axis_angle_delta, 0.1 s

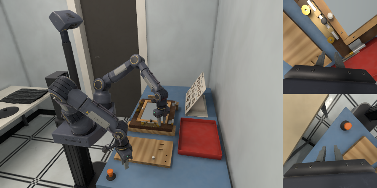R 412 -359 152, 0 1 -100, -70 72 1, 26. L 546 67 129, 0 0 -100, 71 71 0, 31. Base. Camera 698 -1006 907, -23 86 -45, 97 23 -5

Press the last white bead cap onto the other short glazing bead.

right position: 0.0 -0.1 0.1; rotation: -0.96 -0.26 0.11 0.2
left position: -0.4 -5.5 0.0; rotation: -0.75 -0.64 -0.14 0.3
base: 0.0 0.0 0.0
